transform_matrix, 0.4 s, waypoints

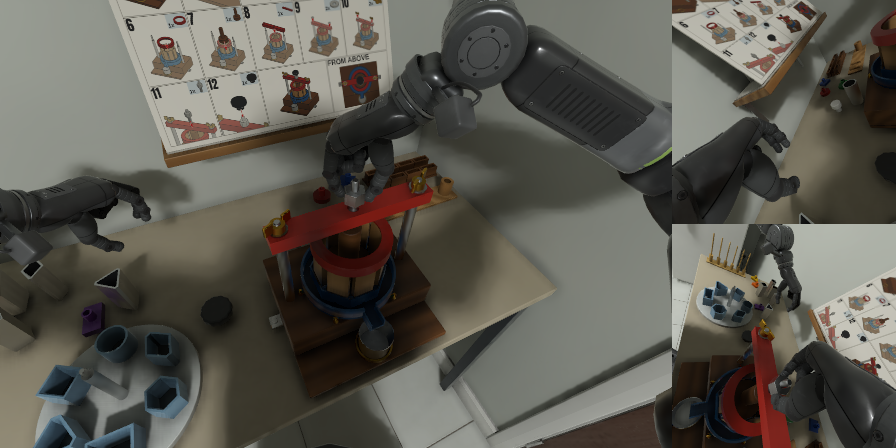R 428 -119 281, 0 0 -100, 41 91 0, 13, tips 15 27 124, 15 66 125, 6 45 63, -10 42 56, -22 42 51. L 520 231 181, 21 -15 -97, -80 55 -26, 44, tips 15 -17 125, 23 -77 126, 6 -76 125, -10 -41 66, -21 -39 60. Base. Head -13 43. Camera 111 -18 578, 65 -16 -74, -22 -98 2
right matrix: -0.910 0.415 -0.001 0.428 0.415 0.910 -0.003 -0.119 0.000 -0.003 -1.000 0.281; gripper: 0.013; thumb: 0.015 0.027 0.124; index: 0.015 0.066 0.125; middle: 0.006 0.045 0.063; ring: -0.010 0.042 0.056; little: -0.022 0.042 0.051
left matrix: -0.569 -0.795 0.210 0.520 -0.822 0.549 -0.148 0.231 0.002 -0.257 -0.966 0.181; gripper: 0.044; thumb: 0.015 -0.017 0.125; index: 0.023 -0.077 0.126; middle: 0.006 -0.076 0.125; ring: -0.010 -0.041 0.066; little: -0.021 -0.039 0.060
base: 0.000 0.000 0.000
head: -0.220 0.758

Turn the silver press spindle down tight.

right matrix: -0.257 0.966 -0.005 0.427 0.966 0.257 -0.002 -0.119 -0.001 -0.005 -1.000 0.281; gripper: 0.000; thumb: 0.016 0.037 0.122; index: 0.016 0.056 0.123; ring: -0.011 0.043 0.056; little: -0.022 0.041 0.051
left matrix: -0.569 -0.795 0.211 0.520 -0.822 0.549 -0.148 0.231 0.002 -0.258 -0.966 0.181
